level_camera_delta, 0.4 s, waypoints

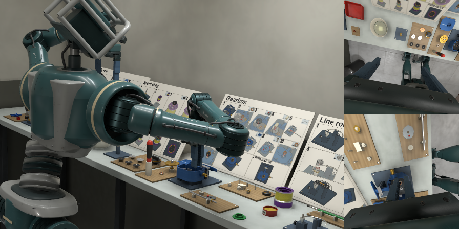R 110 528 1767, 0 100 0, -74 0 -68, 14. L -232 285 2043, 0 100 0, 64 0 -76, 110. Base. Camera 1416, 1 20 98, 100 -5 0

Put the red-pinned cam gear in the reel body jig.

R534532398499492500500 L500500500
